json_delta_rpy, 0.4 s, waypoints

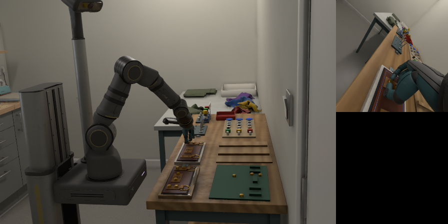R 337 348 22, 0 1 -100, 25 97 1, 3, tips 15 27 90, 16 49 91, 6 37 57. Base. Camera 585 -1309 546, -19 96 -22, 98 19 -6

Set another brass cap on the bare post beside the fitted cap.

{"arm": {"position": {"x": -0.6, "y": -1.9, "z": -2.6}, "grip": 0.01, "thumb": {"thumb_x": 0.1, "thumb_y": 1.5, "thumb_z": -0.4}, "index": {"index_x": 0.6, "index_y": -2.6, "index_z": -1.4}, "middle": {"middle_x": 0.0, "middle_y": 0.0, "middle_z": 0.4}}, "base": {"forward": -0.1, "left": 0.0, "turn_left": 0.0}}
